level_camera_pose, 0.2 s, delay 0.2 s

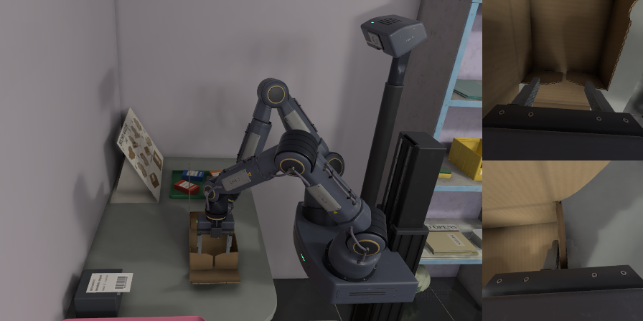R -69 873 1299, -55 83 -6, -11 0 99, 11. L -29 829 1076, -2 100 0, 99 2 11, 78. Base. Camera 908, 3 43 90, 100 -7 0
R483718575445583494489500599011 L493707519498600500599502511078 B500500500

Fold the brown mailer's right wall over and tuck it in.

R482721575444583494490500599009 L493710519500600500599500511079
